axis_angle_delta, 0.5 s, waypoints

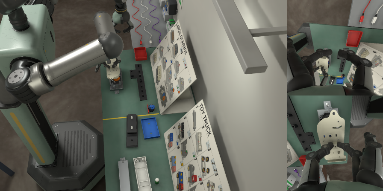R 377 122 107, -2 -1 -100, -100 -2 2, 6, tips 0 -13 144, 23 80 144, 0 11 146, -23 86 142. L 450 307 173, -3 0 -100, 100 1 -3, 13, tips 0 16 129, 23 -102 129, 0 -15 131, -23 -102 130. Base. Camera 445 -957 1251, 6 60 -80, 99 -10 0

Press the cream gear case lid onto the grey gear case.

right position: 0.5 -1.0 -0.3; rotation: 0.72 0.69 0.06 1.0; gripper: 0.0; thumb: 0.0 1.3 -0.6; index: 0.0 0.0 0.0; middle: 0.0 -1.9 -0.9; ring: 0.0 0.1 0.0
left position: 0.0 0.0 0.0; thumb: 0.0 0.0 0.0; index: 0.0 0.0 0.0; middle: 0.0 0.0 0.0; ring: 0.0 0.0 0.0
base: 0.0 0.0 0.0
